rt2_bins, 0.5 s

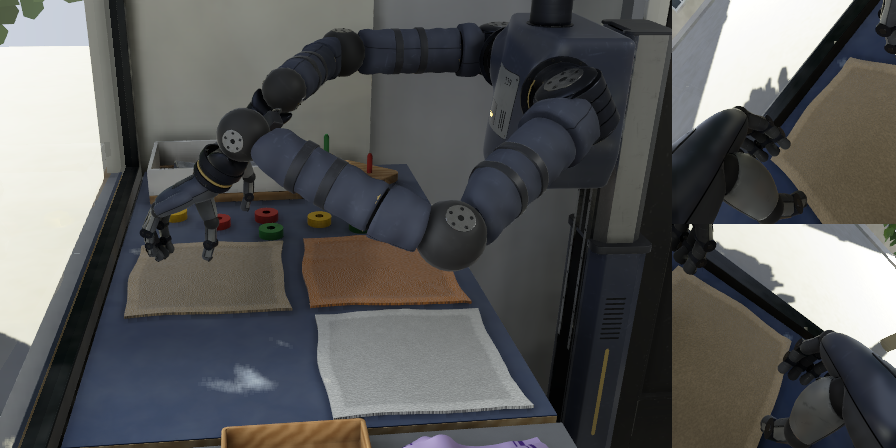R 620 107 1028, 0 1 -100, 100 0 0, 50, tips 15 14 124, 21 79 125, 4 79 125, -12 80 122, -28 82 109. L 666 288 1029, 0 -1 -100, -95 32 0, 49, tips 15 -15 124, 21 -79 125, 4 -79 125, -13 -79 122, -27 -81 109. Base. Camera 519 1380 1544, -6 -91 -40, -100 7 1

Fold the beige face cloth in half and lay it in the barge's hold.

0 146 126 116 128 128 166 123 128 128 128 128 128 128 128 128 128 128 128 128 128 128 128 113 130 115 128 128 153 124 128 128 128 128 128 128 128 128 128 128 128 128 128 128 128 128 128 128
